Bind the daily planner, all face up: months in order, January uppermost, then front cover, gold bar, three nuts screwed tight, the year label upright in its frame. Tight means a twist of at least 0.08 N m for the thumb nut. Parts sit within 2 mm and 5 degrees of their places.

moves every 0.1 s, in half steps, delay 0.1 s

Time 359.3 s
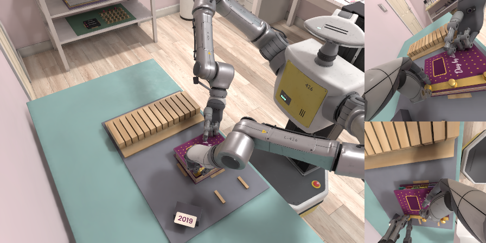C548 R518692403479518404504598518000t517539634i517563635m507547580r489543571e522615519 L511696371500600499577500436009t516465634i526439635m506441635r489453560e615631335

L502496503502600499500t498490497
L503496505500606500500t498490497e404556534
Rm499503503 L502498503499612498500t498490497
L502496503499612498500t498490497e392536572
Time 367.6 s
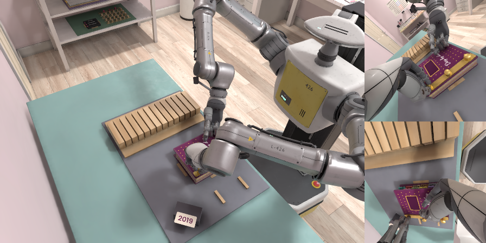C548 R518692403479518404504598518000t517539634i517563635m507547580r489543571e522615519 L511695371498600499539500408000t517457632i526439636m507443634r489454560e606640335

L506508505502566496500t499499500i499504499m500499500r500501502e434532532
L507508503500536497500t499502501m500497501r500501504
L507508503
Lt499500501i500506498m500498501r500501503
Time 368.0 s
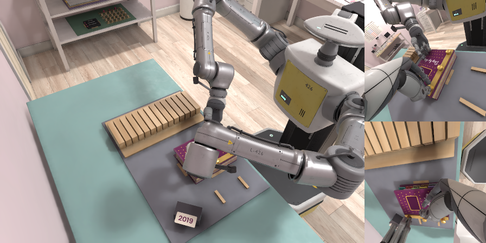C548 R518692403479518404504598518000t517539634i517563635m507547580r489543571e522615518 L511695372498600500501500400000t517457632i525438636m506445633r489455563e595647340

L506510501499500496500
hold
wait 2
Rm500503502 Lt500498499r500500501
Lt500499499
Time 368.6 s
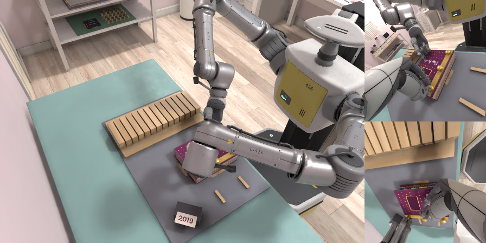C548 R518692403479518404504598518000t517539634i517563635m507547580r489543571e522615518 L511695372499600500500500400000t517458633i526441635m506445633r489456566e594647340

L503510500500496497500t499503500i499498500m501494502r500500503
Rm499503503 L503510500500486497500t498508502i500491501m501487503r500501504
L503510500500470497500t498511502i500488501m501484503r500501504
L503508500499454498500t498512502i500490500
L503508498499434498500t498513502e554472476
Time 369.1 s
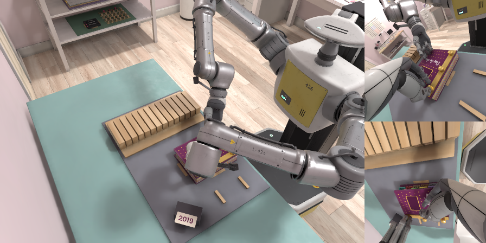C548 R518692403479518404504598518000t517539634i517563635m507547580r489543571e522615518 L511695372499600500511500401012t517461632i526433636m507433635r489457570e597646339

L503508498502420499500t498512502i500498500e564458479
L502500499501418502500t499503501e562452487
Rm500502503 L503498500501424502500t500498500
L503500500501440502500
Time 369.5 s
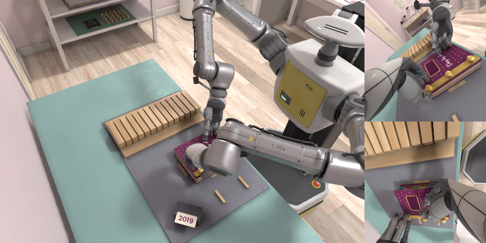C548 R518692403479518404504598518000t517539634i517563635m507547580r489543571e522615519 L511696372500600500559500419030t514474635i526428635m507428636r489457571e609638335

L503500500500458500500
L501500502500478500500t500498500e506478508
hold
L503500500500498500500
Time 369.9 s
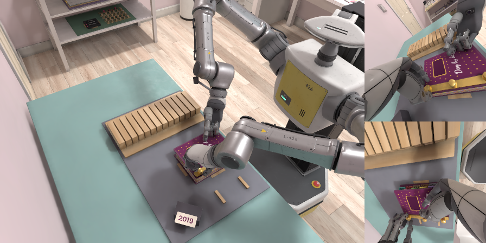C548 R518692403479518404504598518000t517539634i517563635m507547580r489543571e522615519 L511696372500600500582500442027t515471634i526428635m507428636r489457571e615630336

hold
hold
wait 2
Rm499503503 L500500503
hold
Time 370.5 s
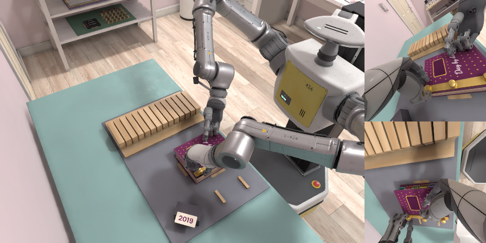C548 R518692403479518404504598518000t517539634i517563635m507547580r489543571e522615519 L512696372500600500582500443026t515470635i526428635m507428636r489457571e615630336

hold
L498498501t500498500i500501500m500501500
Lt501495500i500504500m500505500
Lt501494500i500505500m500506500
Lt500499500i500505500m500506500
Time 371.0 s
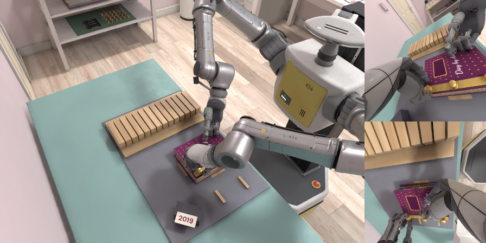C548 R518692403479518404504598518000t517539634i517563635m506547580r489543571e522615518 L511696372500600500582500443023t515469635i526430636m507430636r489457571e615630336

Lt500500499i500505500m500506500
Rm500503502 Li500505500m500506500
Li500506500m500506500
Li500506500m500506500
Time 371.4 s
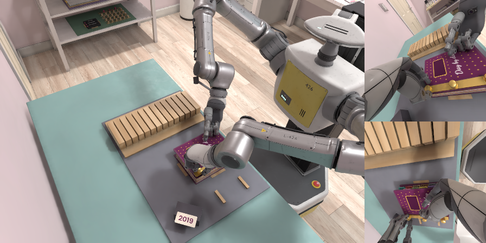C548 R518692403479518404504598518000t517539634i517563635m506547580r489543571e522615519 L511696372500600500582500443016t515469634i526436636m507438636r489457571e615630336

Rm500502503 Li500506500m500502499
Lt500497499i500502499m499503498
Lt501487497i499505498m499507497r500500499
Lt502479494i498507496m499510495r500500497
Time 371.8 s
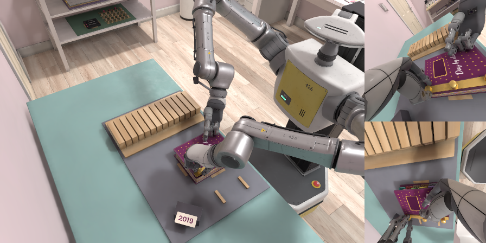C548 R518692403479518404504598518000t517539634i517563635m507547580r489543571e522615519 L511696372500600500582500443012t515470634i526442636m507441636r489457571e614630336

Lt502481495
L501498502500510500500t502481494i498508496m499510495r500500497
L502498503500526500500t501482494i498509497r500500497
L501498502500546500500t501482494r500500497
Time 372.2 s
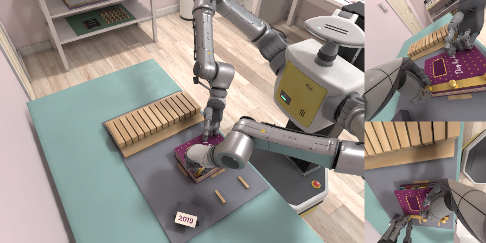C548 R518692403479518404504598518000t517539634i517563635m507547580r489543571e522615519 L511696372500600500580500441009t516467634i526442635m507442636r489457568e614631336

L501498502500566500500t501482495r500500497e452554498
L501498502500580500500t501480494i497510496m500511495r500499497
L501498502500586500500t501478493i496512495m500511494r500499497
L502500503500580497500t502476491i496515494e423544530
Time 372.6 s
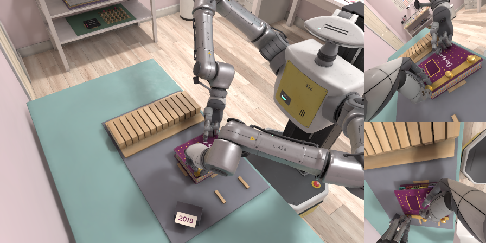C548 R518692403479518404504598518000t517539634i517563635m507547580r489543571e522615519 L511696372499600499547500412008t516466634i526441636m506444635r489456564e606641335

L502502503500566497500t502476491i496517493r500499498
L504502502500542497500t501476491m499505498
Lt501477492i496518492m500501501r500498499
L504504502499504498500t501477492i496519492m500498502
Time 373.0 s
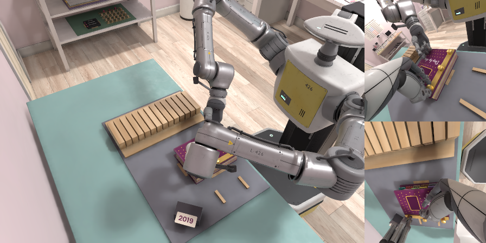C548 R518692403479518404504598518000t517539634i517563635m507547580r489543571e522615518 L511696372499600501502501400003t516464633i526439636m506451631r489455561e594647340

Lt501477492
Lt501477491
Lt501477491
Lt500482493i495515493m501495502
Lt499487496i496513495m501492504r500500501
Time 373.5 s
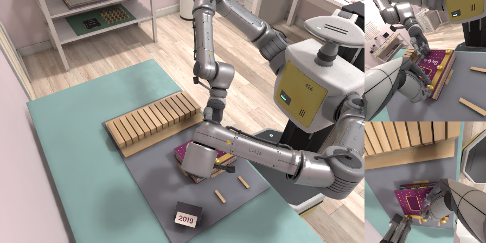C548 R518692403479518404504598518000t517539634i517563635m507547580r489543571e522615519 L511695372500600500500500400002t516463633i527441636m506451632r489454561e594648341

R500502503 Lt499494498i498507497m500496502
R501496504 Lt500500501i501501500m500501500r500500499
R501488512 Lt500499500i501500500m500499500r500500499
R503476522 L503502500t500499500
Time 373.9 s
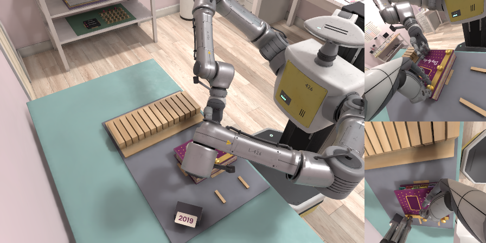C548 R518692404479518404504598518000t517539634i517563635m507548581r489543571e522615519 L511695372500600500500500400005t516466634i527439636m506452631r489454561e594648341

R504466537 L503492500t500499499i500499500m500497501
R502464555m500499499 L503478500t500500499e496488508
R497464576 L504458502t499504499i500495499m500493501r500500501e497478512
R495466592 L502440503t499508500i499490499m500485502r500502505e492476516
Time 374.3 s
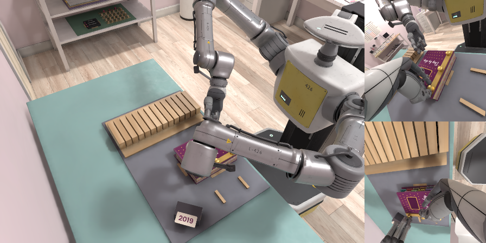C548 R518685413479518404504598517001t517539634i517563635m506549582r489543571e523615530 L511693372500600500500500400006t516466633i527438636m506449632r489454560e594646341

R493468603m500499499 L501442502t498510501i499488500m501480503r500503507e490480517
R493468603m500499499 L501456502t499506501i499492500r500502507
R492470599m500499499 L503474500t500502501m501492501r500501505
R493470593m500499499 L502488499t500499500m500497500r500500504
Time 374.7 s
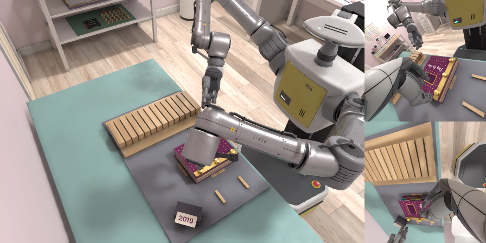C548 R516678434479517404504599517000t517539634i517563635m507548581r489543571e528621556 L511682372500600500500500400032t514476634i526426636m507428635r489456568e593641343

R495476575 Lt500498500
R497484551 Lt500497500
R500492527
Lt500499500
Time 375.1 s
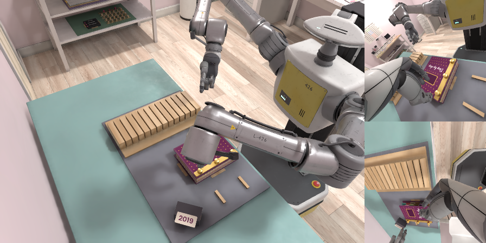C548 R515674449479517404504598517000t517539634i517563635m507547580r489543571e535630574 L511681372500600500500500400031t515473634i526426635m507427635r489456571e593641344

R501498502
hold
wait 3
L504498499
hold
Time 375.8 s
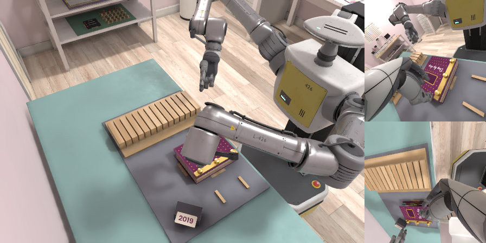C548 R515674449479517404504598517000t517539634i517563635m507547580r489543571e536630576 L511681372500600500500500400030t515473634i526426635m507427635r489456571e593641344

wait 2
Lt500501500i500499500
Lt498509502i498489503m499508496
Lt496522502i496475502m499520477
Lt495531499i494470499m500525457
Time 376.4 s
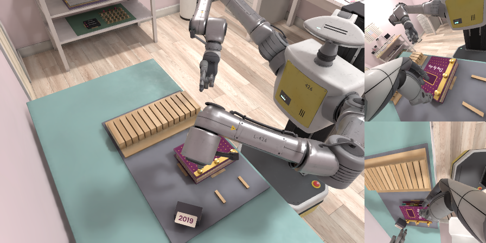C548 R515674449479517404504598517000t517539634i517563635m507547580r489543571e536630576 L512681372500600500500500400037t514479636i525418638m506432632r489456571e593641344

Lt496527497i494475496m500515456
Li495486497m501505475
Li497495498m501500489
Lm500500495
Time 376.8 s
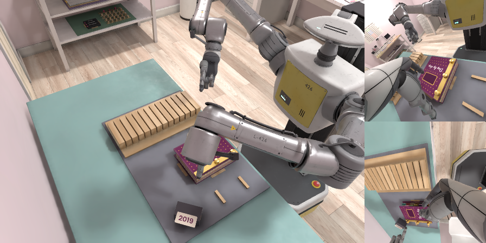C548 R515674449479517404504598517000t517539634i517563635m507547580r489543571e536630576 L512681372500600500500500400073t509509633i518388634m506453584r489456571e593641344

Lm500500497
L503498498500494497500t501495501i500501500
L503498493500486493500t501492501i499504500
L501498487500470486500t501490500i499506499
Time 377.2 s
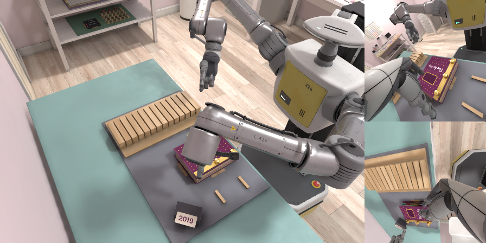C548 R515674449479517404504598517000t517539634i517563635m507547580r489543571e536630576 L512681372502600500503500400066t509507634i517395636m506453581r489456571e593641344

L499500478499452478500t502490500i500504499
L499500471500438473500t501491500i500503498e504488499
L500500468502432469500t501491500i500505499e508484501
L500500468504428468500t502490500i500508500e508492497
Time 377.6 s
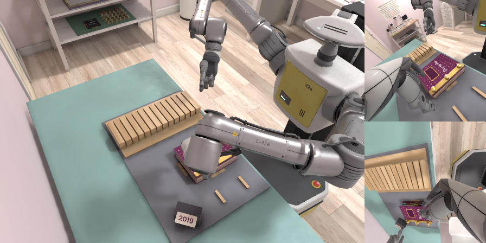C548 R515674449479517404504598517000t517539634i517563635m507547580r489543571e536630576 L512681367519598504539496408051t511494634i516402636m506453580r489456571e595639343

L500502466506428467500t502490500i500509500e512508489
L502502462507428468500t502490500i500510500
L502504462510428469500t502491500i500510500
L503504463511428470500t501492500i500511500
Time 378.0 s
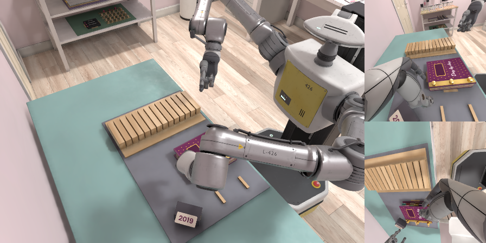C548 R515674449479517404504598517000t517539634i517563635m507547580r489543571e536630576 L512682360536590524579484440032t513482634i516414635m506453580r489456571e598639341

L505504462513428471500t501493500i500511500
L506504464513428471500t501493500i500511500
L508506463516426471500t501492500i500511500
L508506463519426472500t502490500i501511500
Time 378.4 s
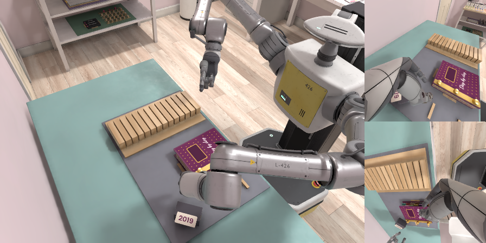C548 R515674449479517404504598517000t517539634i517563635m507547580r489543571e536630576 L512683353535578552594468486016t515472634i516428636m507453580r489456571e604638338

L508506463520428473500t501490500i500506500
L509508464521430475500t500497500i500504500e539504479
L512508465524428475500t500497500e543506477
L512510465527428476500t500495499i501508498m500500499
